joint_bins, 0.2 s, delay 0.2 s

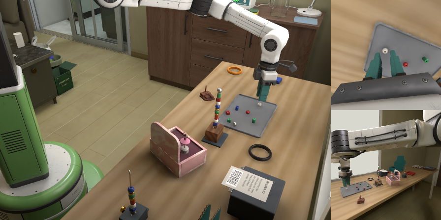R joints 1 81 104 58 -90 -74 146, 830 -328 814, 0 0 -100, -44 -90 0, 24. Torso joints 395. Base. Camera 60 -1052 1413, 36 75 -56, 90 -43 0

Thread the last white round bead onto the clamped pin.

130 122 128 122 131 132 131 65 128 128 128 128
